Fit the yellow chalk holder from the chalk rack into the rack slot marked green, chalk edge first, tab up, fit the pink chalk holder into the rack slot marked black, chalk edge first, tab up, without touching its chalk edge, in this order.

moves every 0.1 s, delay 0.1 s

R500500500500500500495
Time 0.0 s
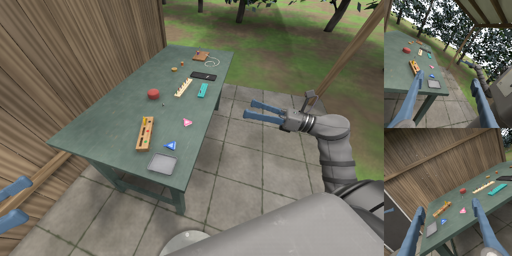C547 R555589358414507551550530581124e610627253 L410584275568507573570464438124e406622169

R491503503500498499500
R478507508501496496488
R461511513501493494500
R449514517502492492492
R442517520502490491500
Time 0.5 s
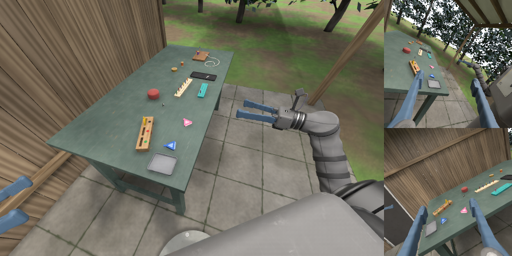C547 R547592361412510546547527584107e610627257 L410584275568507573570464438124e406622169

R439518521503490490492e496494548
R438519521502490489500e492494551
R437519521502490489493
R437519521502490489500
R437519521503489489493
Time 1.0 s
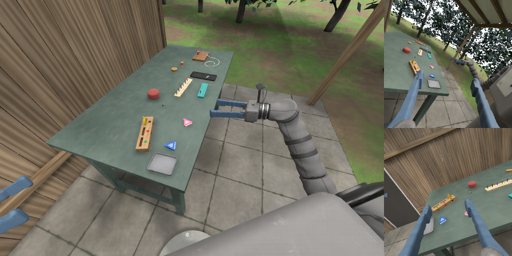C547 R522599369408521533537518591090e608624276 L410584275568507573570464438124e406622169

R438518521503489489500
R438518522503489489492e469489554
R438518522502490490500
R437519522502490490493
R437518521502490490500
